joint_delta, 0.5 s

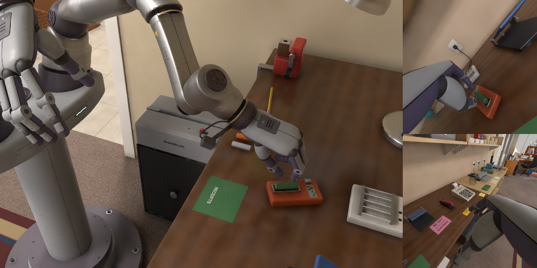R joints -19 5 97 120 -62 -67, 492 -240 322, 47 21 -86, 37 -93 -2, 106, tips 16 -12 136, 28 115 137, 6 116 138, -18 116 134. L joints -20 64 75 -103 40 94, 761 38 70, 27 24 -93, -96 -1 -28, 1, tips 17 -34 137, 24 -68 138, 5 -36 98, -11 -31 88. Camera 880 -560 652, -37 68 -64, 87 48 1

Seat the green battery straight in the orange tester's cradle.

L489514431684519528499t500500500i500500500m500500499r500500499
